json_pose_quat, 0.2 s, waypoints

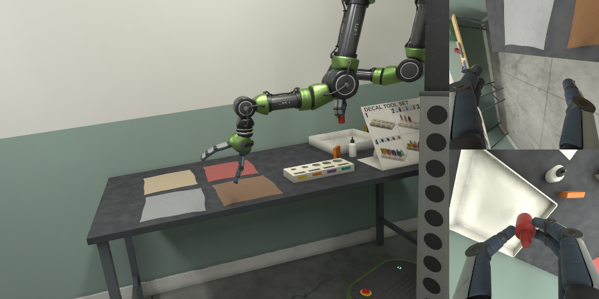R 494 -177 998, 0 -1 -100, -30 95 -1, 25, tips 0 -21 145, 12 21 146, -12 22 146. L 337 695 971, 34 62 -70, -33 -62 -71, 126, tips 0 75 145, 12 -74 147, -12 -74 147. Base. Camera -658 1283 1331, 82 -51 -25, -55 -83 -12
{"right": {"position": [0.494, -0.177, 0.998], "rotation": [0.001, -0.153, 0.988, -0.004], "gripper": 0.025, "thumb": [0.000, -0.021, 0.145], "index": [0.012, 0.021, 0.146], "middle": [-0.012, 0.022, 0.146]}, "left": {"position": [0.337, 0.695, 0.971], "rotation": [0.372, -0.895, 0.226, -0.097], "gripper": 0.126, "thumb": [0.000, 0.075, 0.145], "index": [0.012, -0.074, 0.147], "middle": [-0.012, -0.074, 0.147]}, "base": [0.000, 0.000, 0.000]}

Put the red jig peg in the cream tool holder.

{"right": {"position": [0.485, -0.120, 0.997], "rotation": [0.001, -0.218, 0.976, 0.000], "gripper": 0.010, "thumb": [0.000, -0.010, 0.141], "index": [0.012, 0.011, 0.143], "middle": [-0.012, 0.012, 0.143]}, "left": {"position": [0.337, 0.696, 0.971]}}
